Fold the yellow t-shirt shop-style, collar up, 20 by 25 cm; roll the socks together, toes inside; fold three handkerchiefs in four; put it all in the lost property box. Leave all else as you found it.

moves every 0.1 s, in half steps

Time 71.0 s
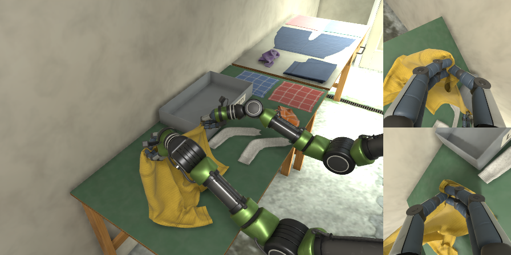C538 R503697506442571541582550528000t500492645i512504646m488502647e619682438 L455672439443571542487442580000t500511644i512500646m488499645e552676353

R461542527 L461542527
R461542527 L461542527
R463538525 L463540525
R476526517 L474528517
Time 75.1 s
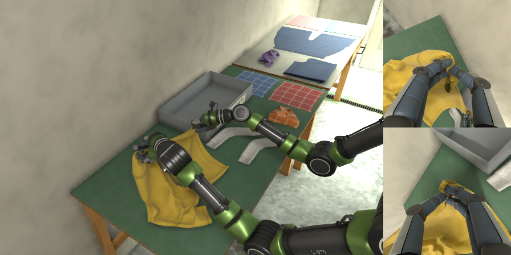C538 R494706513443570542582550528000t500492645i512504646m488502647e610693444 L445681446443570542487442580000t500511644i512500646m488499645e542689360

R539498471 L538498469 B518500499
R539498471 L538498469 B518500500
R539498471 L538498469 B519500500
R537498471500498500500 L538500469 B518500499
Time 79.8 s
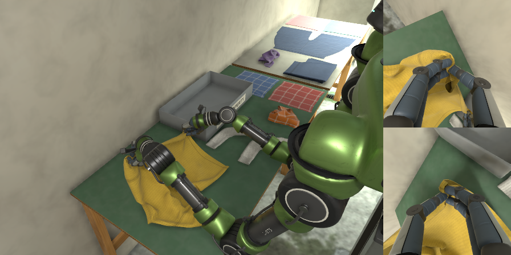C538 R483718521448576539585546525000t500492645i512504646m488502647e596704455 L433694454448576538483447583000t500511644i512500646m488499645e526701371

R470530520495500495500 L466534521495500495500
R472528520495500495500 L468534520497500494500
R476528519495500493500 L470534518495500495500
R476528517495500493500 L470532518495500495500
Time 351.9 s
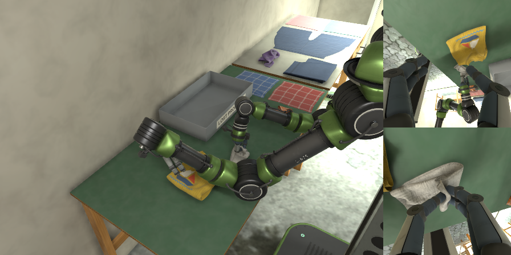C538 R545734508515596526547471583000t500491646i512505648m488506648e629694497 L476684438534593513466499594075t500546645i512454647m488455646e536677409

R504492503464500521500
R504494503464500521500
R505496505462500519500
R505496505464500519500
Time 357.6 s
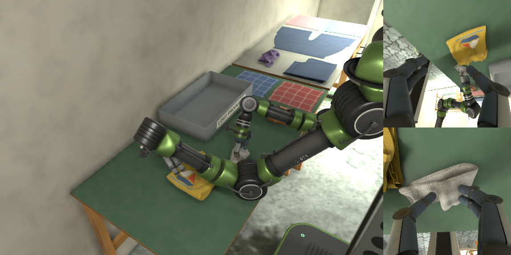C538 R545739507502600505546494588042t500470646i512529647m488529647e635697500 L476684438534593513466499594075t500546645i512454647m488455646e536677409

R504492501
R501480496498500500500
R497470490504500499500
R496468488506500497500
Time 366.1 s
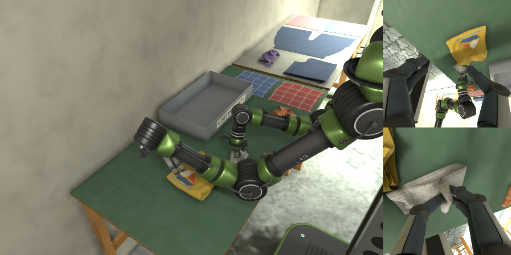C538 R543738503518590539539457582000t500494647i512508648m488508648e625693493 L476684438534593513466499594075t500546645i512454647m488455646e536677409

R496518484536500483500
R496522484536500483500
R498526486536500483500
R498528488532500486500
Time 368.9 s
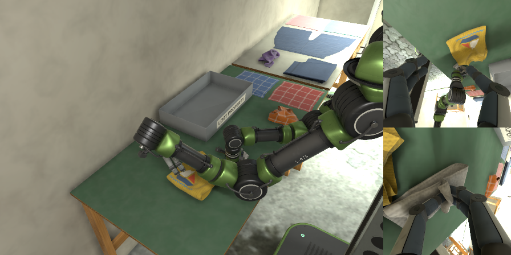C538 R542743501529572563531430565000t500493646i512508647m488508647e617688487 L476684438534593513466499594075t500546645i512454647m488455646e536677409

R507492509487500506500t500475499i500523499m500522499
R507494509487500506500t500477500i500521500m500521500
R507494509489500506500t500484500i500511500m500511500
R507496509489500506500t500486500i500504500m500505500
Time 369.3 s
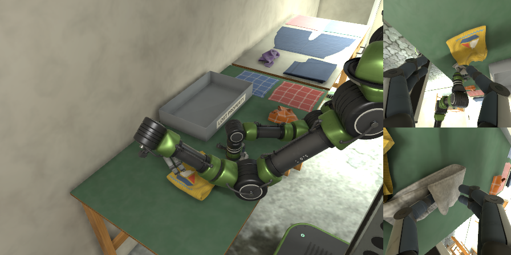C538 R542742502527577558533436569041t500473644i512531646m488530647e619690489 L476684438534593513466499594075t500546645i512454647m488455646e536677409

R507498507489500506500t500487501
R507498509487500506500t500489501
R507498509487500506500t500490501
R507498509487500506500t500490501
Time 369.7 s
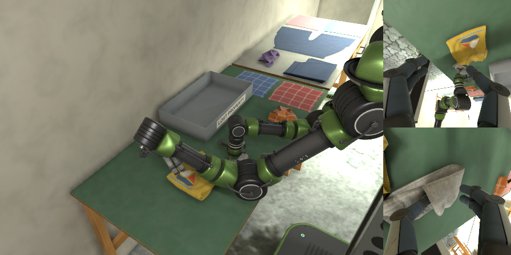C538 R543741503524582552535443574048t500467645i512532646m488532647e622691490 L476684438534593513466499594075t500546645i512454647m488455646e536677409

R507500509489500506500t500492501
R507500509489500506500
R507500509489500506500t500495501
R507498511489500506500t500496501
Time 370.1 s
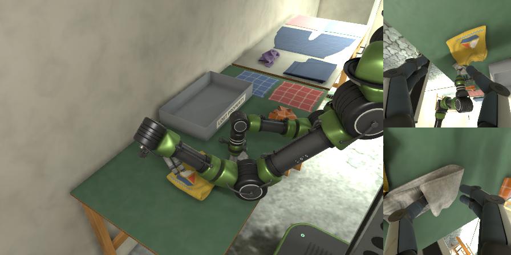C538 R543741504522585547537448577052t500463645i512532646m488532647e624693492 L476684438534593513466499594075t500546645i512454647m488455646e536677409

R507500511489500506500t500497501
R507500511489500506500t500499501
R507500509489500506500t500501501
Rt500503501
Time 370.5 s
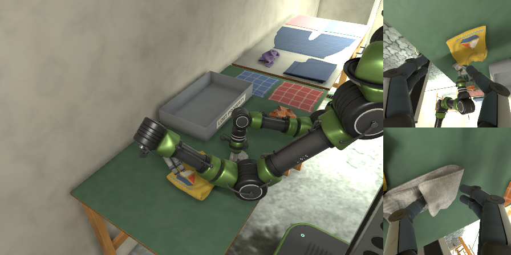C538 R544741506519589541539455581053t500461646i512532646m488532647e627694494 L476684438534593513466499594075t500546645i512454647m488455646e536677409

R504500503t500503500
R502500502498500500500t500503500
Rt500503499
Rt500503499
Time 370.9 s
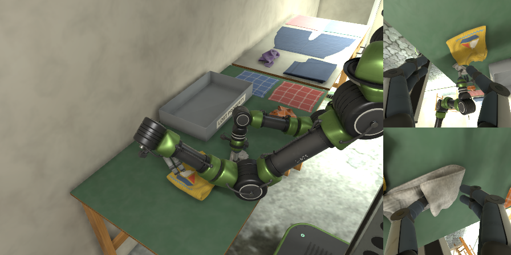C538 R544741506518590539539457582050t500465646i512532646m488532647e627694494 L476684438534593513466499594075t500546645i512454647m488455646e536677409

Rt500503499
Rt500501500
hold
R504500501496500502500t500494500i500506500m500506500
R507500505487502506500
R509500511479504511500
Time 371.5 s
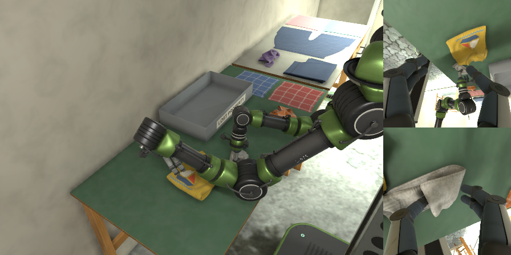C538 R544741506518591538539458582052t500465646i512534646m488534647e628694495 L476684438534593513466499594075t500546645i512454647m488455646e536677409

R510502513474504514500t500498500
R510504513474502514500
R507506511474500514500
R507506509474500514500
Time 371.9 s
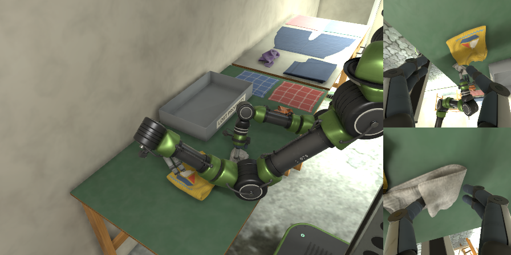C538 R545742508511597523543475587059t500461646i512537646m488537647e632696497 L476684438534593513466499594075t500546645i512454647m488455646e536677409

R505508505474500514500
R505508505474500514500
R505508505474500514500
R505506505477500511500
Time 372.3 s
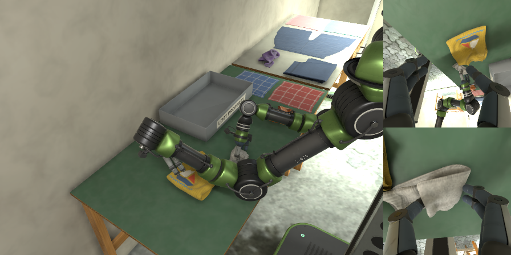C538 R546743508503600508545491589059t500461646i512537646m488537647e635697500 L476684438534593513466499594075t500546645i512454647m488455646e536677409

hold
hold
hold
hold
hold
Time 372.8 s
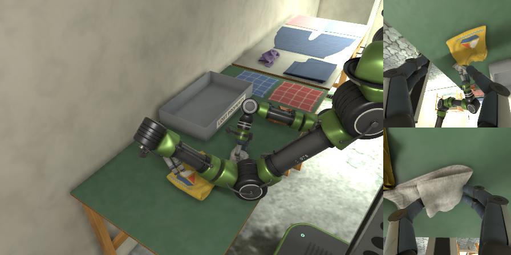C538 R546744509500600502545498589059t500461646i512537646m488537647e636697500 L476684438534593513466499594075t500546645i512454647m488455646e536677408

hold
Rt500504500i500496500m500496500
Rt500505500i500495500m500495500
Rt500505500m500495500
Rt500505500i500495500m500495500
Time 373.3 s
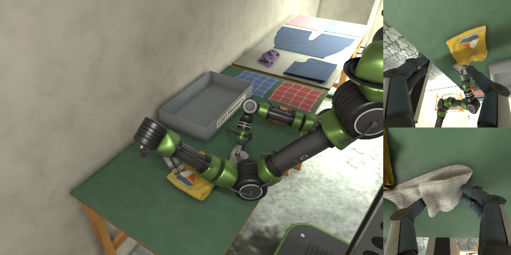C538 R546744509501600502545498589051t500465646i512534646m488534647e636697500 L476684438534593513466499594075t500546645i512454647m488455646e536677409

Rt500505500i500495500m500495500
Rt500505500i500495500m500495500
Rt500505500i500495500m500494500
Rt500505500i500495500m500494500
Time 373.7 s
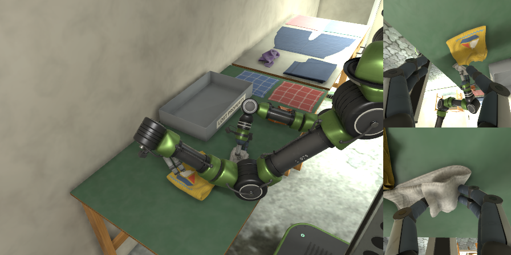C538 R546744509501600502545498589039t500471646i512528647m488527647e636697500 L476684438534593513466499594075t500546645i512454647m488455646e536677409

Rt500505500i500495500m500494500
Rt500505500i500495500m500494500
Rt500505500i500495500m500494500
Rt500505500i500495500m500494500
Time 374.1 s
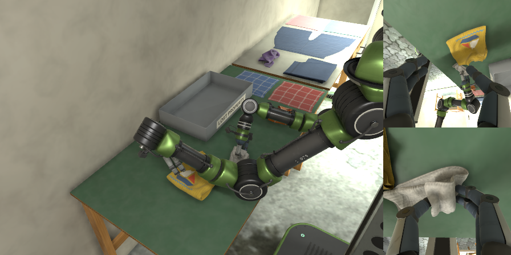C538 R546744509501600502545498589028t500477646i512523647m488521647e636697500 L476684438534593513466499594075t500546645i512454647m488455646e536677409

Rt500506500i500495500m500494500
Rt500506500i500495500m500494500
Rt500506500i500495500m500494500
Rt500506500i500495500m500494500
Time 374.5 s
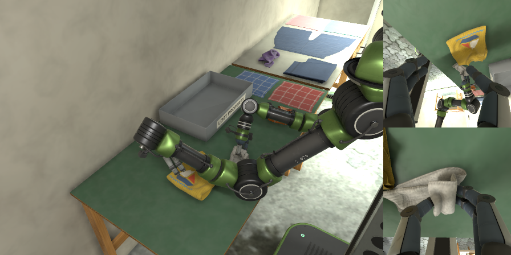C538 R546744509500600502545498589016t500483646i512518647m488515647e636697500 L476684438534593513466499594075t500546645i512454647m488455646e536677409

Rt500506500i500495500m500493500
Rt500506499i500494499m500493499
Rt500507499i500494499m500492499
Rt500507499i500494500m500492499
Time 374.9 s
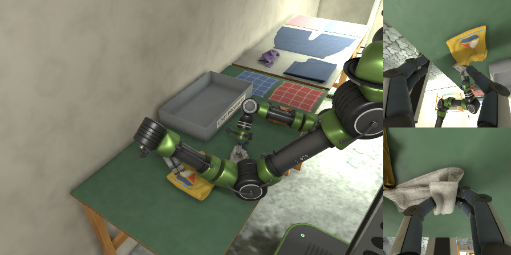C538 R546744509500600502545498589009t500487646i512514647m488511648e636697500 L476684438534593513466499594075t500546645i512454647m488455646e536677409

Rt500502499m500492499
Ri500494500m500496498
Ri500492499m500497498
R502500500i500492499
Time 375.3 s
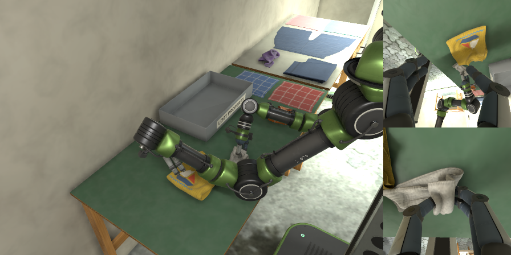C538 R546744509500600502545498589008t500485646i512510648m488510648e636697500 L476684438534593513466499594075t500546645i512454647m488455646e536677409

Rt500503499i500492499
Ri500492499
Ri500496499m500496499
Rt500508497i500493496m500493497
Rt500512495i500490495m500490496
Rt500515494i500488494m500488495
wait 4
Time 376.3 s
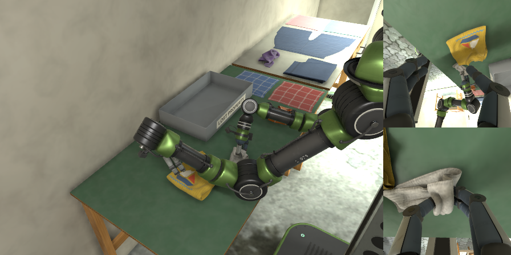C538 R546744509501600502545498589005t500486646i512507647m488509647e636697500 L476684438534593513466499594075t500546645i512454647m488455646e536677409

hold
hold
hold
hold
hold
hold
R502498500
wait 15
R504484501
R504470503502502498500
R505458505504502498500
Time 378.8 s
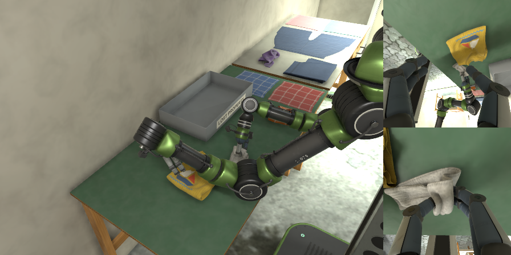C538 R546741509501600503545497589005t500486646i512507647m488509647e636697500 L476684438534593513466499594075t500546645i512454647m488455646e536677409

R505454507506502497500
R507452509506502497500
R508450513506502497500
R510450515506502497500
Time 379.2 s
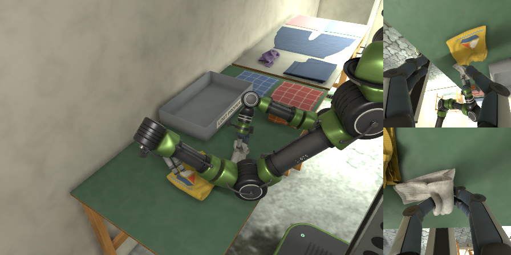C538 R546734511503600506546494589005t500486646i512507647m488509647e635697501 L476684438534593513466499594075t500546645i512454647m488455646e536677409

R511450519508504497500
R511450523508504497500
R514448526507504495500
R514448530507504495500
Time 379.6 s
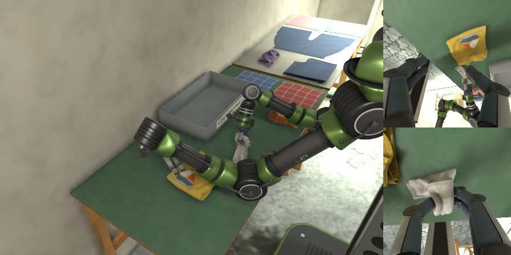C538 R548726514505599510547489587005t500486646i512507647m488509647e633696501 L476684438534593513466499594075t500546645i512454647m488455646e536677409

R514448532507504495500
R511462525
hold
hold
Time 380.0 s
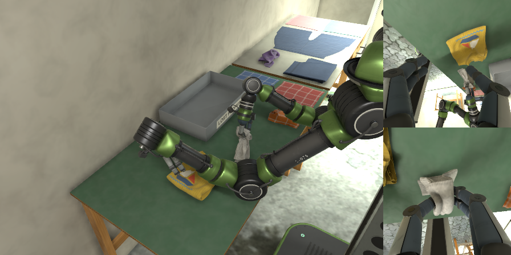C538 R550720518507599512549486586005t500486646i512507647m488509647e631695503 L476684438534593513466499594075t500546645i512454647m488455646e536677409

hold
hold
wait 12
R512516519
R521534536
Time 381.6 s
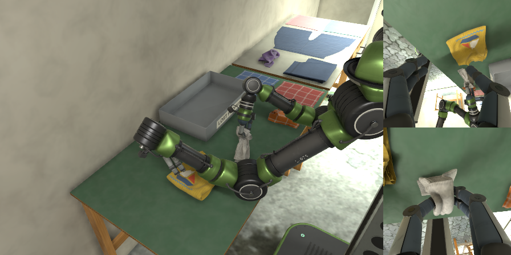C538 R550721519507599512548486586005t500486646i512507647m488509647e631695503 L476684438534593513466499594075t500546645i512454647m488455646e536677409

R529546551
R532548556
R532544556
R534542556
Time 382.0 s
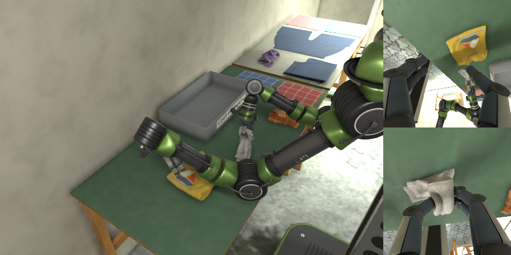C538 R555729528507599512549486586005t500486646i512507647m488509647e635696504 L476684438534593513466499594075t500546645i512454647m488455646e536677409

R534540558504500499500
R536538562508500497500
R537534564512500496500
R537532564511500494500
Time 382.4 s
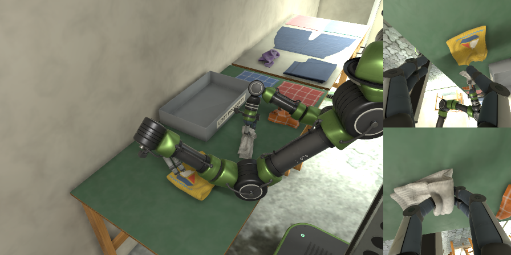C538 R560735538508598516548482586005t500486646i512507647m488509647e639697506 L476684438534593513466499594075t500546645i512454647m488455646e536677408

R531526554511500494500
R525520541511500493500
R515512524519500489500
R507508509524498487500
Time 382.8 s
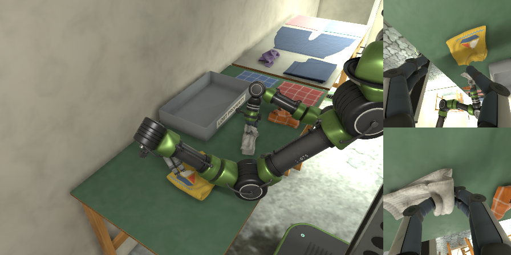C538 R564738544513596523547474584005t500486646i512507647m488509647e640697506 L476684438534593513466499594075t500546645i512454647m488455646e536677408

R502504498530496486500
R499502492532494484500
R499502490534494483500
R497502490534496483500
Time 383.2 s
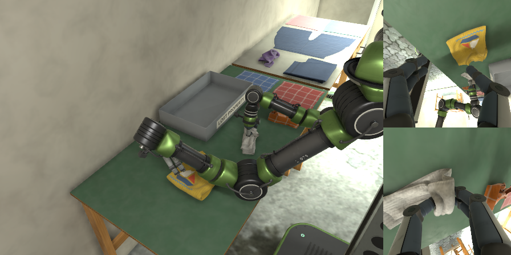C538 R564739544521589540542455579005t500487646i512508648m488509648e639697504 L476684438534593513466499594075t500546645i512454647m488455646e536677408

R497502490534496483500
R497502490534496483500
R499502490534494483500t500512495
R496504488534494485500
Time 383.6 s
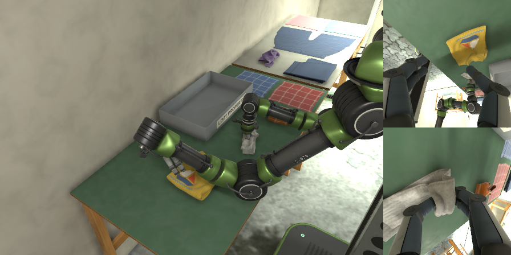C538 R563739543527579555536439571005t500487645i512508648m488510648e637697501 L476684438534593513466499594075t500546645i512454647m488455646e536677408

R496506486534494485500
R496506484532494486500
R496506482532494486500
R494506483534494485500
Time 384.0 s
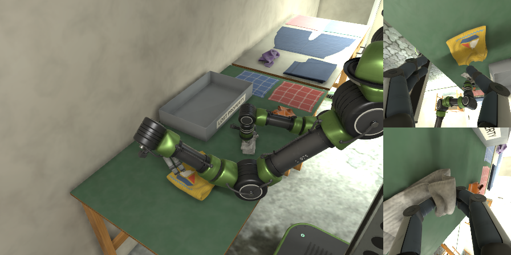C538 R562740541531563571526422557004t500488645i512508648m488510648e635697498 L476684438534593513466499594075t500546645i512454647m488455646e536677409

R493508481534494485500
R493508481532494486500
R496506484523496491500
R499502492
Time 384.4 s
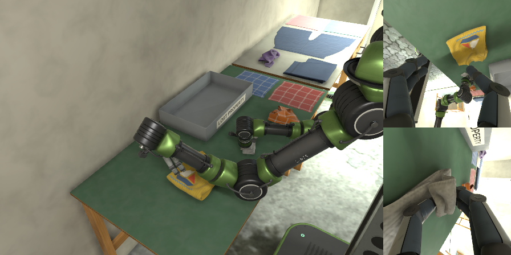C538 R561741538533548581519412544004t500488645i512508648m488510648e632696495 L476684438534593513466499594075t500546645i512454647m488455646e536677409

hold
hold
hold
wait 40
R502496502498500498500t500509497i500490496m500491496
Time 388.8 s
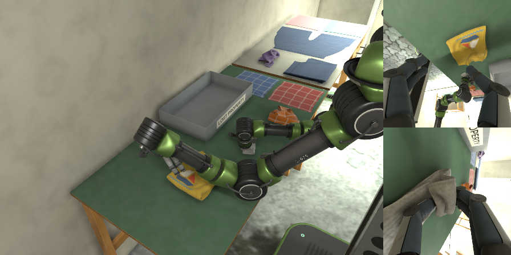C538 R561741538533547582519412543004t500488645i512508648m488510648e632696494 L476684438534593513466499594075t500546645i512454647m488455646e536677409

R504494503t500499499i500502498m500502498
R505490505496500499500t500486501i500516499m500515499
R505490505496500501500t500481501i500522499m500520499
R505490505496500502500t500481500i500522499m500521499
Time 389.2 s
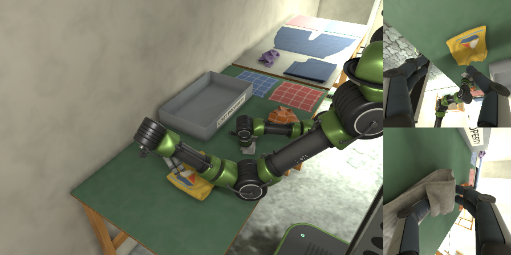C538 R561740539534549581518413545033t500474646i512524647m488524647e632696495 L476684438534593513466499594075t500546645i512454647m488455646e536677409

R504490503496500502500t500489500i500512500m500511500
R504490503494500503500t500496500
R505490505
R505490505494500503500i500499500
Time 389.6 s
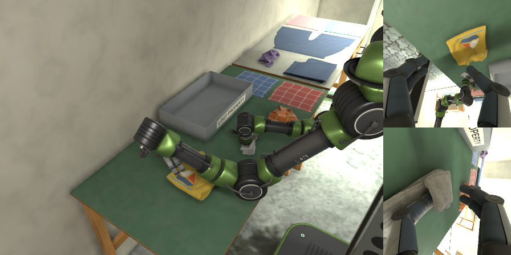C538 R561738539533551579519414548047t500467646i512532647m488531647e633696495 L476684438534593513466499594075t500546645i512454647m488455646e536677409

R505490507
R505490505496500502500
R505490505496500501500t500501500
R505490505494500501500
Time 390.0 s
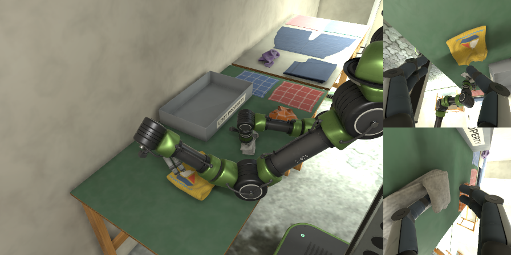C538 R562737540532553578520416550047t500468646i512531647m488531647e633696496 L476684438534593513466499594075t500546645i512454647m488455646e536677409

R502490504494500503500
R499492490492500503500
R493496475490500503500
R489496465488500504500
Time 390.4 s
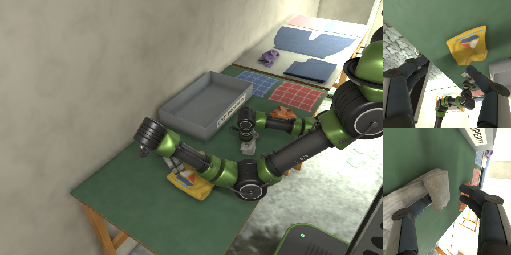C538 R561736538531557576521418553046t500468646i512531647m488531647e633696496 L476684438534593513466499594075t500546645i512454647m488455646e536677409

R487496463489500506500
R488496467489500506500
R490496471489500506500
R493496479489500506500
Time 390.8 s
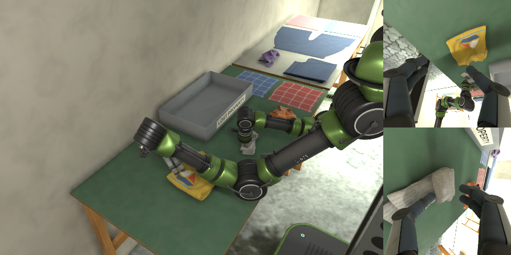C538 R558736533530563572523422558046t500468646i512531647m488531647e632696495 L476684438534593513466499594075t500546645i512454647m488455646e536677409

R496496486487500506500
R499488494479500509500
R502478500469500512500
R505466505462500515500
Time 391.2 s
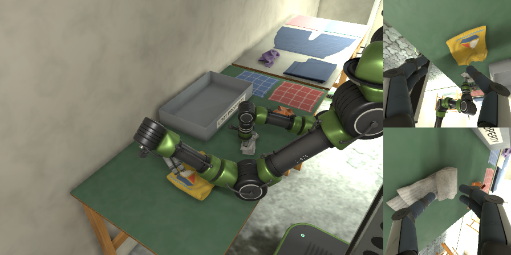C538 R558735531527571565526429566046t500468646i512531647m488531647e633696496 L476684438534593513466499594075t500546645i512454647m488455646e536677409

R505458507458502518500
R507460507458502518500
R505466507458500518500
R505478507460500515500
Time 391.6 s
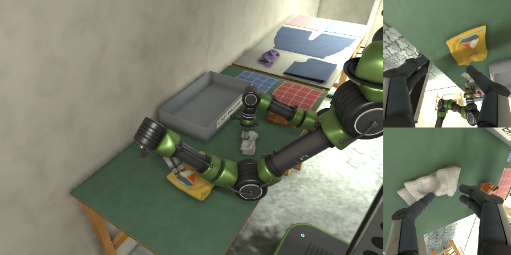C538 R558729532518588544533452581046t500468646i512531647m488531647e634696500 L476684438534593513466499594075t500546645i512454647m488455646e536677409

R507488509460500515500
R507494511462500515500
R508498513462500515500
R508500515464500515500
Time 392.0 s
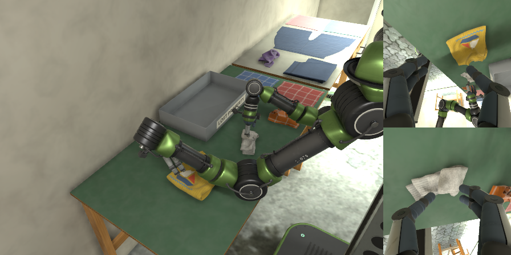C538 R559728533510597524536474589046t500468646i512531647m488531647e635696504 L476684438534593513466499594075t500546645i512454647m488455646e536677408

R508500515464500515500
R510502517464500515500
R510504517464502515500
R508502513473502512500
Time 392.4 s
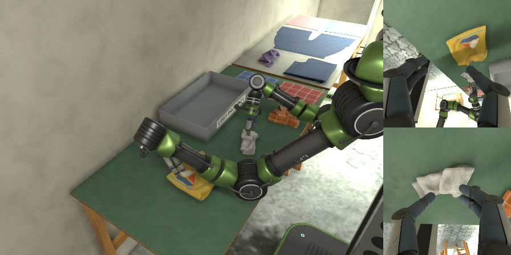C538 R560729535502600504538496592046t500468646i512531647m488531647e637696508 L476684438534593513466499594075t500546645i512454647m488455646e536677408

hold
hold
hold
hold
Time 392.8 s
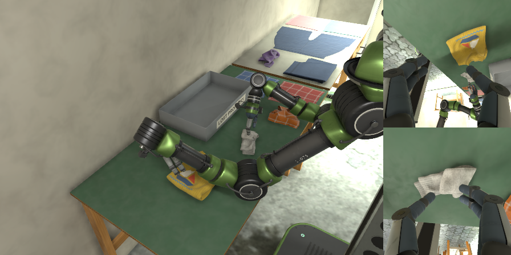C538 R560729536500600500539500592046t500468646i512531647m488531647e638696509 L476684438534593513466499594075t500546645i512454647m488455646e536677408

R504496499 L502494500
R504482499e496482502 L502480502e498482502
R504464501e496464502 L502462502e498464502
R502444502e494448503 L504442501e496446502
